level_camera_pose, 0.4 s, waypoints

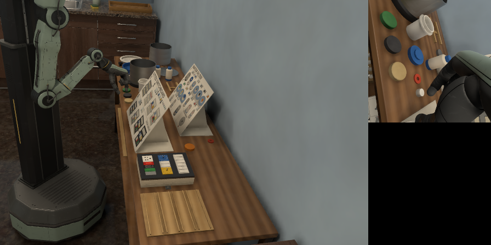R -268 807 1732, 34 91 -24, 63 -3 78, 23, tips 20 27 148, 20 85 150, 8 53 90, -13 48 80. Base. Camera 927, 6 49 87, 99 -12 0
R433702683534591476563497578023t500500500i500500500m500500500r500500500 B500500500

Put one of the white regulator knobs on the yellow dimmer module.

R453705691530591472572497569023i500499500r500500499
